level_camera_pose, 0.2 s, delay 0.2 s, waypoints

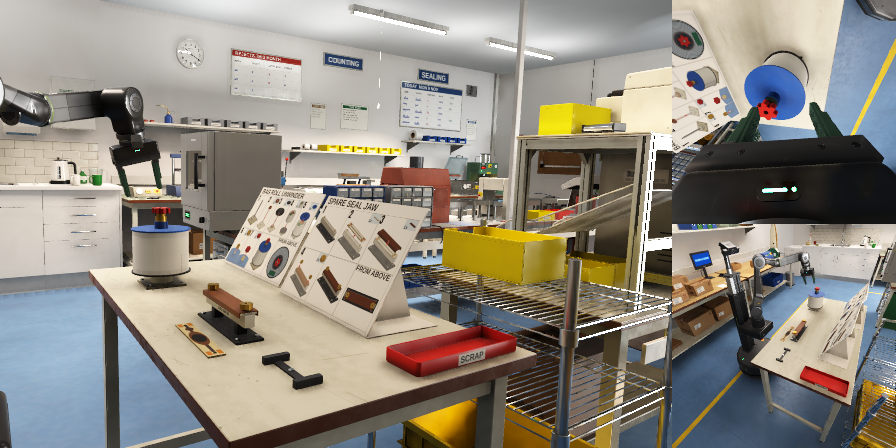R -508 73 1354, 9 95 30, -81 25 -53, 72. Base. Camera 350, 0 11 99, 100 -3 0
R373518589509595530419525447072 B500500500

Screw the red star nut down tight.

R372517585511592537419530449072
